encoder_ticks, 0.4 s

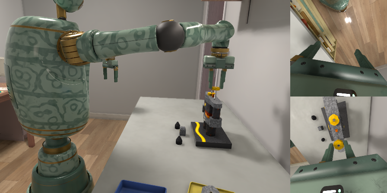R joints 111 53 -101 66 -120 114 -76, 560 -442 249, 1 0 -100, 77 -63 1, 33. L joints 103 56 -96 128 124 -105 113, 382 220 183, 0 0 -100, -15 99 0, 110. Torso joints 331. Base. Camera -141 -972 422, 53 80 -26, 84 -55 2
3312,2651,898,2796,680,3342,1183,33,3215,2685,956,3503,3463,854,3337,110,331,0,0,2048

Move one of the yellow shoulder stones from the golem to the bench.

3350,2808,887,3000,654,3364,1221,26,3215,2685,956,3503,3463,854,3337,110,331,0,0,2048
